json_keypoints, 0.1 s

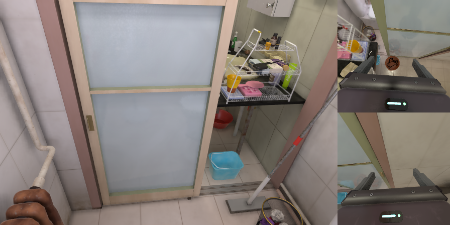R 499 -400 1194, 82 0 -57, 0 -100 0, 109. L 467 368 1190, 56 0 -83, -1 -100 0, 110. Camera 1818 22 1556, -82 13 -56, 13 99 4
{"right": {"points": [399.8, -400.8, 1262.1, 498.5, -335.9, 1194.2, 498.7, -464.9, 1193.7]}, "left": {"points": [399.1, 368.5, 1289.4, 466.5, 303.7, 1190.2, 467.2, 433.2, 1190.6]}}

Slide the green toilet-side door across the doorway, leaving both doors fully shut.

{"right": {"points": [399.6, -400.9, 1262.2, 498.2, -335.8, 1194.3, 498.6, -464.8, 1193.8]}, "left": {"points": [395.9, 362.8, 1285.6, 459.4, 298.1, 1183.8, 460.2, 427.6, 1184.3]}}
